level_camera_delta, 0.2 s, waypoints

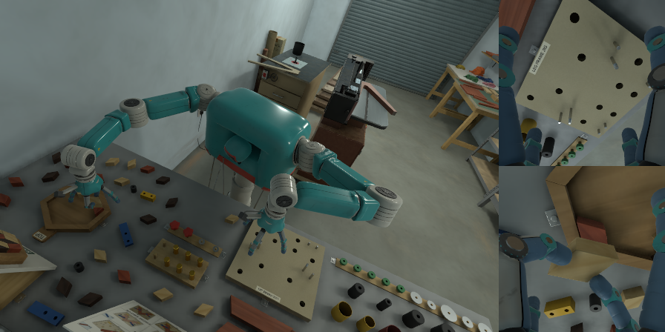R -422 795 579, 1 100 0, -14 0 99, 27, tips 0 -21 111, 77 0 121, 0 20 111, -76 0 122. L 177 656 419, 0 100 -1, -81 1 58, 126, tips 0 73 123, 73 0 123, 0 -73 123, -73 0 123. Base. Camera 893, 13 66 74, 98 -19 0

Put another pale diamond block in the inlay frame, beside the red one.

R470520495500501501486t500511492i499500500m500484490r500500500 L500501500501500500500 B500500500
